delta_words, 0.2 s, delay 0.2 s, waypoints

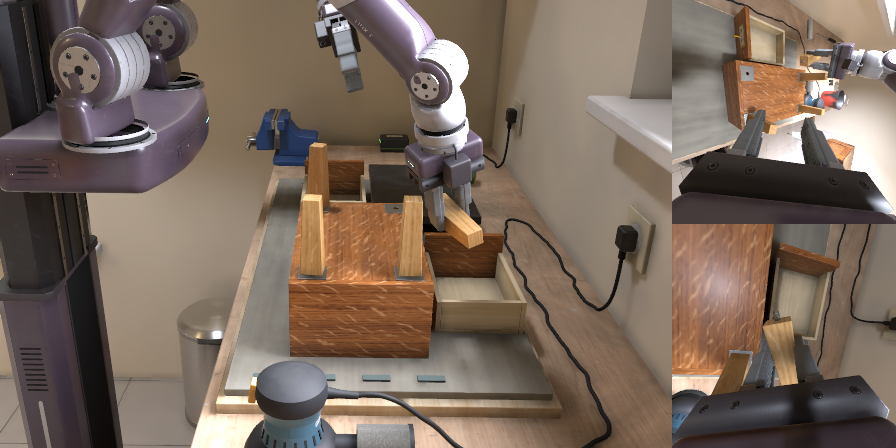R 166 366 901, 18 95 26, 91 -26 31, 29. L 29 219 1170, 18 71 -68, -18 -66 -73, 51. Base. Camera 589, 0 39 92, 100 -1 0

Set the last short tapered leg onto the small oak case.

R left 23 up 17 away 39 ccw 29 tipright 9 close 29 L right 0 tipaway 0 B500500500
